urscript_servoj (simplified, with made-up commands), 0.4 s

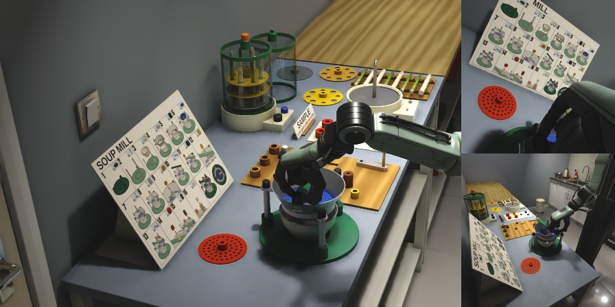R joints -38 5 111 -29 -89 46, 523 230 166, 3 0 -100, 97 -25 3, 10, tips 21 36 128, 24 76 130, 8 54 76, -14 51 67. Torso joints 826. Base. Camera -66 1457 1059, 46 -74 -49, -87 -50 -6
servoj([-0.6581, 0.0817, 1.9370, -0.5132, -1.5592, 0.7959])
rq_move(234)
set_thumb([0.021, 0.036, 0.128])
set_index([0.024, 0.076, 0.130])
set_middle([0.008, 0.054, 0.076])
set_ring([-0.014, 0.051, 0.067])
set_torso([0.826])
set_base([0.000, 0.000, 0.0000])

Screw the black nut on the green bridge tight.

servoj([-0.7420, 0.2355, 1.7377, -0.7118, -1.8818, 1.3124])
rq_move(255)
set_thumb([0.023, 0.046, 0.124])
set_index([0.025, 0.066, 0.126])
set_base([0.000, 0.000, -0.0002])
